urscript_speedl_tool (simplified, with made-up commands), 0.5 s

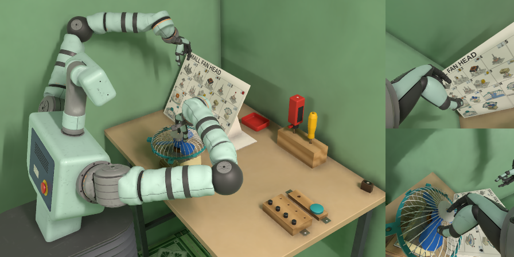R -78 845 1289, -5 99 12, -38 -13 92, 25, tips 13 14 104, 13 66 105, 5 37 62. L -68 695 1585, 0 100 0, -61 0 -79, 28, tips 13 -11 104, 12 -68 105, 5 -37 62. Base. Camera 1006, -3 54 84, 100 5 0

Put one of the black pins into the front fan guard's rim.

right: speedl(in_tool([-0.001, 0.003, -0.024, 0.02, 0.01, -0.01]), a=5)
right: rq_move(162)
right: set_thumb([0.000, -0.002, 0.002])
right: set_index([0.000, 0.000, 0.000])
right: set_middle([0.000, 0.000, 0.000])
left: speedl(in_tool([0.000, 0.000, 0.000, 0.00, 0.00, 0.00]), a=5)
left: rq_move(165)
left: set_thumb([0.000, 0.000, 0.000])
left: set_index([0.000, 0.000, 0.000])
left: set_middle([0.000, 0.000, 0.000])
set_base([0.000, 0.000, 0.000])
